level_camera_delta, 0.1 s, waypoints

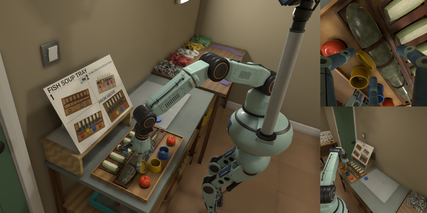R -8 816 758, -4 100 3, -8 -3 100, 88, tips 0 -49 147, 50 29 147, -42 24 146. Base. Camera 885, 6 56 83, 99 -11 0

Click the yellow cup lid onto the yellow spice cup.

R500520500500501499501t500500500i499500500m500500500 B500500500
